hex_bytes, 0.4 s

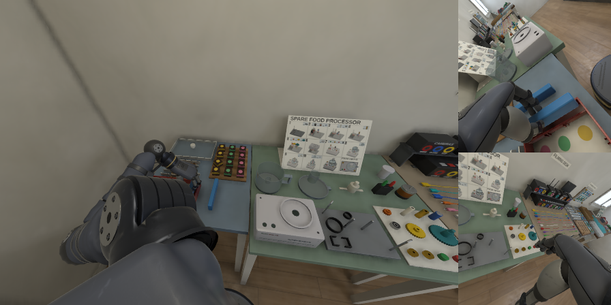R 489 308 78, 0 100 0, 81 0 59, 96, tips 15 -12 123, 21 106 124, 4 106 125, -13 107 122, -28 104 102. L -170 559 404, 1 100 0, -99 1 11, 14, tips 15 -32 124, 24 -61 125, 6 -61 125, -10 -43 56, -22 -42 51. Base. Head 54 41. Camera 660, 0 66 75, 100 0 0

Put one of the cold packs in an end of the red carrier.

8008008008008008000008008008008008008008008008008008008008008008008018438227F980481AFF8800800800800800800800800800800800800800800800800800800800800
